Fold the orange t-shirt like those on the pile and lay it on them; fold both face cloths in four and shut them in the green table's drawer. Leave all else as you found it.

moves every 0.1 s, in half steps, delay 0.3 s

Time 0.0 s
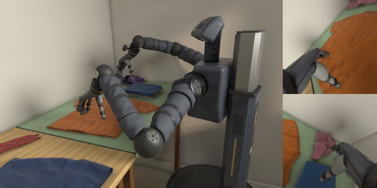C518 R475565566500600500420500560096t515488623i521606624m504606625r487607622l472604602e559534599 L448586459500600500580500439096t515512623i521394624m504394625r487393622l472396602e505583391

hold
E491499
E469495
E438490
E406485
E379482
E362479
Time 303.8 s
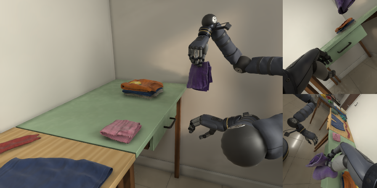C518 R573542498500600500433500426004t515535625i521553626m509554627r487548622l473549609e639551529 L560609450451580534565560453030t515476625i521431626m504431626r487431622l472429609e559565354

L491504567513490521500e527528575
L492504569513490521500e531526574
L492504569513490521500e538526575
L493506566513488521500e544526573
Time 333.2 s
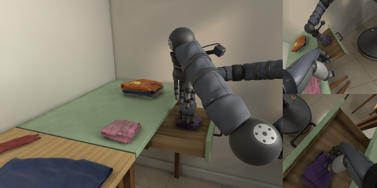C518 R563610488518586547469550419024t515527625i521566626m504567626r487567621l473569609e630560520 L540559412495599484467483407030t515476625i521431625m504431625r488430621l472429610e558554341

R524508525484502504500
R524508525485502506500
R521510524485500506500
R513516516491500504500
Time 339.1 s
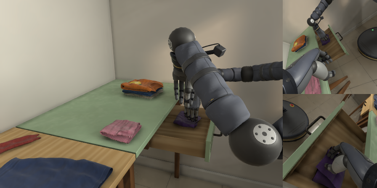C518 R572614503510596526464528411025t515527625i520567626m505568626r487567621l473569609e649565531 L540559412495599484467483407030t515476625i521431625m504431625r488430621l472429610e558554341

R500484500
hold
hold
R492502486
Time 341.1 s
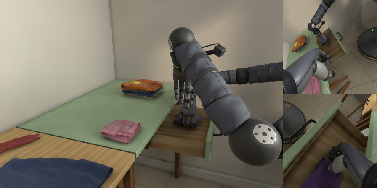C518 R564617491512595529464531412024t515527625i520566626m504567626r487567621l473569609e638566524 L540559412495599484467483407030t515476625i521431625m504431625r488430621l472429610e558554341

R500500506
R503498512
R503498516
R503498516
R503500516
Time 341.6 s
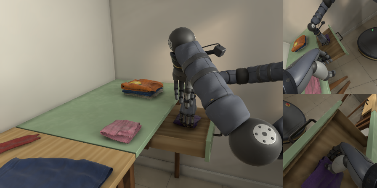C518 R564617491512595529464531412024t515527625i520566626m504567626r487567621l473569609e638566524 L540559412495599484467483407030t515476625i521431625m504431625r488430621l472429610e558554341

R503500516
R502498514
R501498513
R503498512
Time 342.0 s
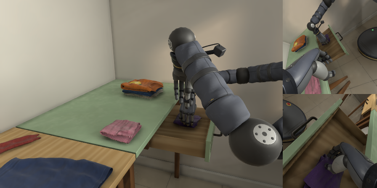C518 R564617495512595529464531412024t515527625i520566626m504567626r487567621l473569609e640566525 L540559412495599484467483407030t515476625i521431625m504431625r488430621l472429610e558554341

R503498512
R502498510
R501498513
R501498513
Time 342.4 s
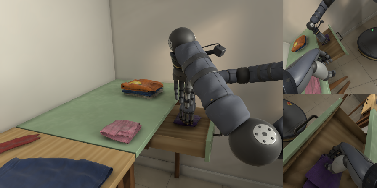C518 R565617498512595529464531412024t515527625i520566626m504567626r487567621l473569609e641566526 L540559412495599484467483407030t515476625i521431625m504431625r488430621l472429610e558554341

R502500510
R500500506
hold
hold
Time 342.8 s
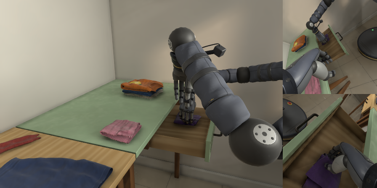C518 R565616500512595529464531412024t515527625i520566626m504567626r487567621l473569609e641565527 L540559412495599484467483407030t515476625i521431625m504431625r488430621l472429610e558554341

hold
R500488500
R499478498
R501474497
R500474496
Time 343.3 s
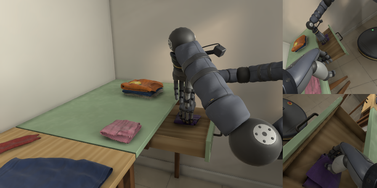C518 R565616501512595529464531412024t515527625i520566626m504567626r487567621l473569609e641565527 L540559412495599484467483407030t515476625i521431625m504431625r488430621l472429610e558554341

R498474496e494482502
R498476496
R499484498
hold
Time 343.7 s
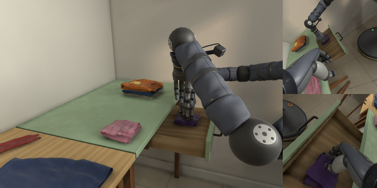C518 R565611500512595529464531412024t515527625i520566626m504567626r487567621l473569609e641563527 L540559412495599484467483407030t515476625i521431625m504431625r488430621l472429610e558554341

hold
hold
R506468500
R513438499500502500500
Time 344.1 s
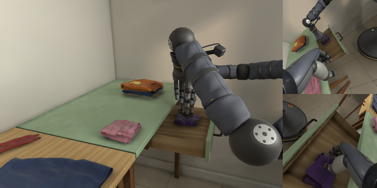C518 R565608500512595529464531412024t515527625i520566626m504567626r487567621l473569609e641561527 L540559412495599484467483407030t515476625i521431625m504431625r488430621l472429610e558554341

R514424498
R517428499502502499500
R522432501500504500500
R531438502500506500500
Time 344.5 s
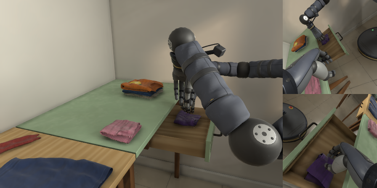C518 R567599500512595528463531412024t515527625i520566626m504567626r487567621l473569609e641558528 L540559412495599484467483407030t515476625i521431625m504431625r488430621l472429610e558554341

R536440502
R536438502499504498500e521468515
R536440502499506498500
R533444501
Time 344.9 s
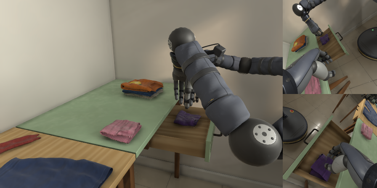C518 R572585500512595529461531414024t515527625i520566626m504567626r487567621l473569609e644553531 L540559412495599484467483407030t515476625i521431625m504431625r488430621l472429610e558554341

R520466502500502500500
hold
hold
hold
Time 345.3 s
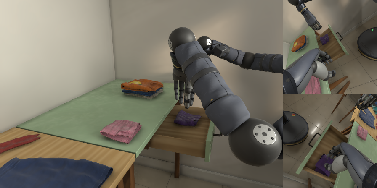C518 R580572500513595528458531415024t515527625i520566626m504567626r487567621l473569609e648547534 L540559412495599484467483407030t515476625i521431625m504431625r488430621l472429610e558554341

B501500500
B509500500
B524500500
B539500500
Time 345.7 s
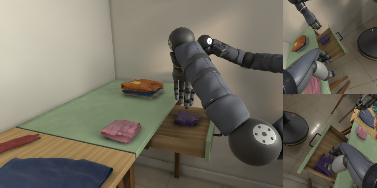C518 R580572500514595528458531415024t515527625i520566626m504567626r487567621l473569609e649546534 L540559412495599484467483407030t515476625i521431625m504431625r488430621l472429610e558554341

B548500500
B550500500
B545500500
B534500500
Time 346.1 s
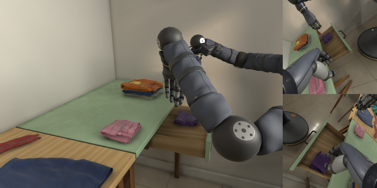C518 R569572505513595528458531415024t515527625i520566626m504567626r487567621l473569609e640546538 L529559416494599484467483407030t515476625i521431625m504431625r488430621l472429610e549554345

B518500500
hold
hold
hold
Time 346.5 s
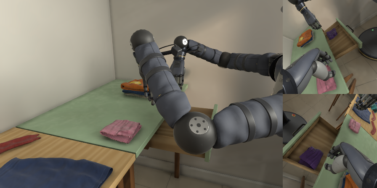C518 R552572512514595528458531415024t515527625i520566626m504567626r487567621l473569609e622546545 L512560424495599484467483407030t515476625i521431625m504431625r488430621l472429610e532554353

hold
hold
hold
hold
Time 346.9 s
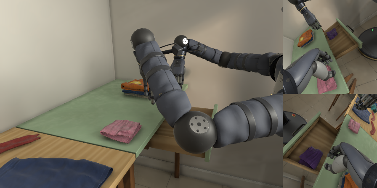C518 R553572512514595528458531415024t515527625i520566626m504567626r487567621l473569609e621546546 L513559423494599484467483407030t515476625i521431625m504431625r488430621l472429610e531554353

L482512519496502502500t500505500i500496500m500496500r500496500l500495500e496482510
L459524537494504502500t500508500i500492500m500492500r500492500l500492500e492466523
L451528544494504502500e492464532
L451528544494504502500
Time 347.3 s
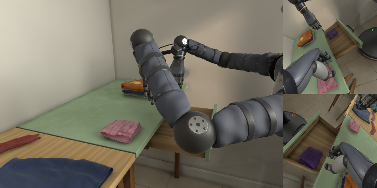C518 R552572512514595528458531415024t515527625i520566626m504567626r487567621l473569609e621546546 L512559424494599484467483407030t515476625i521430625m504431625r488430621l472429610e531554353

L453526542493504505500
L453526542493504505500
L453528544495504504500
L455530543495506504500
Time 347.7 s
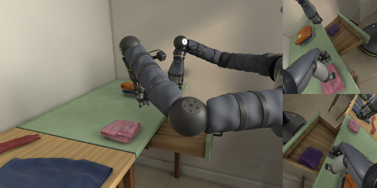C518 R552572512514595528458531415024t515527625i520566626m504567626r487567621l473569609e621547546 L501566433493597479465478409045t515483625i521423626m504423625r488422621l472421610e529548360

L463538535495504504500
L472548527495502504500
L477554523494502502500
L479550522496502502500
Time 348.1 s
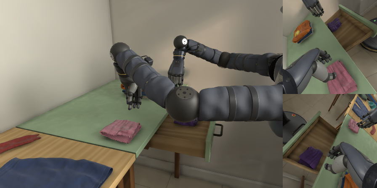C518 R552572512514595528458531415024t515527625i520566626m504567626r487567621l473569609e621547546 L491572442489596475462473412046t515483625i521423626m504423625r488422621l472421610e529546375

L487530514499502503500
L495510504
hold
hold
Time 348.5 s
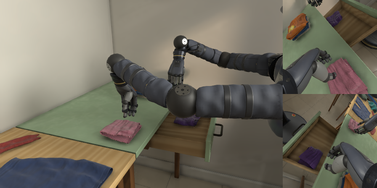C518 R552572512514595528458531415024t515527625i520566626m504567626r487567621l473569609e621547546 L486583447488595472461469413046t515483625i521423626m504423625r488422621l472421610e530547384

L500514500
L500528500
L499534498
L499530498
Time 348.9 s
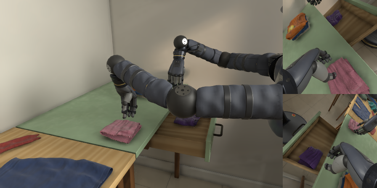C518 R552572512514595528458531415024t515527625i520566626m504567626r487567621l473569609e621547546 L486584447487595472461469413046t515483625i521423626m504423625r488422621l472421610e531547385

L502520499
hold
hold
hold
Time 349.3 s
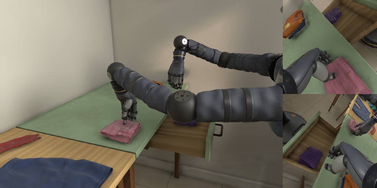C518 R552572512514595528458531415024t515527625i520566626m504567626r487567621l473569609e621547546 L486591447487595472461469413046t515483625i521423626m504423625r488422621l472421610e531551384

hold
L498500496498500501500t500494500i500504500m500504500r500504500l500503500
L498500494494500502500t500493500i500505500m500505500r500505500l500504500
L498500494493500503500i500505500m500505500r500505500
L498500494491500504500t500495500i500505500m500505500r500505500l500504500
L498502494491500504500t500495500i500505500m500505500r500505500l500504500
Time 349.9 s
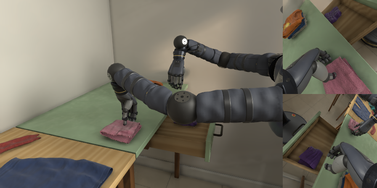C518 R552572512514595528458531415024t515527625i520566626m504567626r487567621l473569609e621547546 L486591446487595472461469413044t515482625i521423626m504423625r488423621l472421610e531552384

L498502496491500504500t500495500i500505500m500505500r500505500l500504500
L498502496491500504500t500495500i500506500m500505500r500505500l500504500
L498500494491500504500t500495500i500506500m500505500r500505500l500505500
L498502494491500504500t500495500i500506500m500505500r500505500l500505500
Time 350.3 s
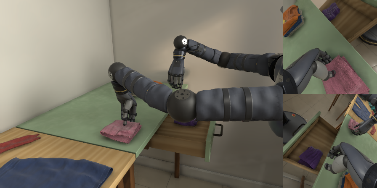C518 R552572512514595528458531415024t515527625i520566626m504567626r487567621l473569609e621547546 L485591445484593466462462416030t515475625i521430626m504430625r488429622l472427610e531551385

L498502496489500505500t500494500i500506500m500505500r500505500l500505500
L498502496489500505500t500494500i500506500m500505500r500505500l500506500
L498502496489500505500t500494500i500506500m500505500r500505500l500506500
L498502496492500506500t500493500i500507500m500505500r500505500l500506500
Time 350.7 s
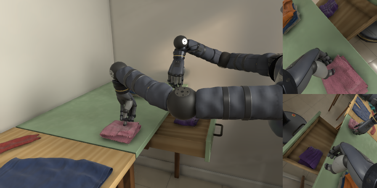C518 R552572512514595528458531415024t515527625i520566626m504567626r487567621l473569609e621547546 L484591444482589459463455418018t515470625i521437626m504436625r488436622l473432610e531550387

L499502498493500505500t500491499i500508499m500506500r500505500l500506500
L499502498494500502500t500495499i500509499m500506500r500505500l500506500
Li499506499m500507499r500505500l500506500
Lt500494498i499504499m500508499r500505500l500506500
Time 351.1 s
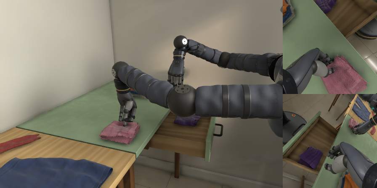C518 R552572512514595528458531415024t515527625i520566626m504567626r487567621l473569609e621547546 L484592443478585452465447422011t515467626i521442626m504441626r488442622l473439610e532549389

Lm500508499r500505500l500506500
L502500499i500501499m500508499r500505500
Lt502473492i499512496m501505497r500504500
Lt505457482i498520491m501509494
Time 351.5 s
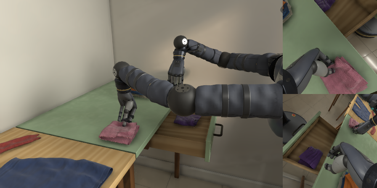C518 R552572512514595528458531415024t515527625i520566626m504567626r487567621l473569609e621547546 L484592443477584450466445424009t515470627i521447626m504446627r488448622l472446610e532548390

Lt507446471i497526486m502512491
Lt507448472
hold
hold
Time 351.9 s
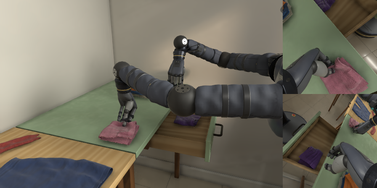C518 R552572512514595528458531415024t515527625i520566626m504567626r487567621l473569609e621547546 L484592443477584450466445424006t514469626i521450626m504448627r488453622l472450610e532549389

L499476498504500498500t507449472i496527486e498484494
L500450496506500498500e495470493
L502438495507500497500
L503440497507500497500
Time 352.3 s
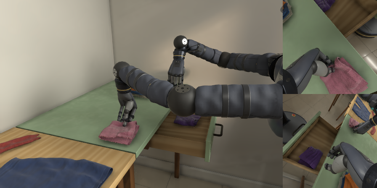C518 R552572512514595528458531415024t515527625i520566626m504567626r487567621l473569609e621547546 L484592443477584450466445424004t514467626i522448626m501448626r488453622l472451610e532549389

L502446495i496528485m504515492
L503452492
L504454490
L506454489
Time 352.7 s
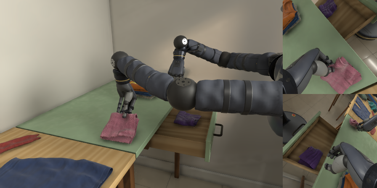C518 R552572512514595528458531415024t515527625i520566626m504567626r487567621l473569609e621546546 L484580442479587454465450421004t514466626i522448626m501447626r488453622l472451610e531542388

L507456491
L508456492
L513456490
L521458489
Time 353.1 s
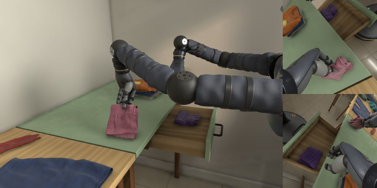C518 R552572512514595528458531415024t515527625i520566626m504567626r487567621l473569609e621546546 L485570440479587455465450421004t515466626i522448626m506446627r488453622l472451610e531538387

L525460487e497474477
L528462488e499470472
L537476489e498480464
L545492488e495490457
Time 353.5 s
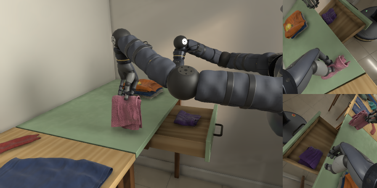C518 R552572512514595528458531415024t515527625i520566626m504567626r487567621l473569609e621546546 L488560438479587455465450421004t515466626i522448626m506446627r488453622l472451610e531534384

L547500487e497492456
L547500487e498490460
L547500487e501484461
L547500489e501484462
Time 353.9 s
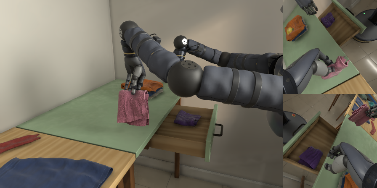C518 R552572512514595528458531415024t515527625i520566626m504567626r487567621l473569609e621546546 L496555435479587455465450421004t515466626i522448626m506446627r488453622l472451610e530529376

L549500488499500498500e502490469
L549502488
L548512491
L549524492
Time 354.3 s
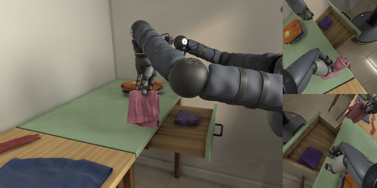C518 R552572512514595528458531415024t515527625i520566626m504567626r487567621l473569609e621546546 L506555433479587455465450421004t515466626i522448626m506446627r488453622l472451610e530526367

L549530492
L552530493
L552530493
L548528495
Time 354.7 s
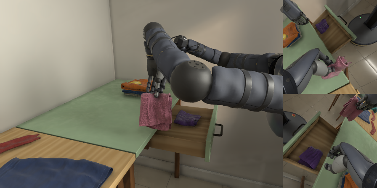C518 R552572512514595528458531415024t515527625i520566626m504567626r487567621l473569609e621547546 L517558430479587454465450421004t515466626i522448626m506446627r488453622l472451610e530528362

L529516496
hold
L500500500
hold
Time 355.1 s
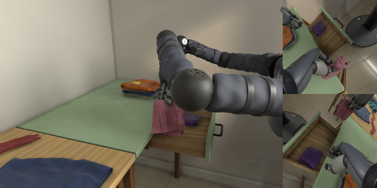C518 R552572512514595528458531415024t515527625i520566626m504567626r487567621l473569609e621547546 L528565429479587454465450421004t515466626i522448626m506446627r488453622l472451610e530532358

L500500500
hold
hold
hold
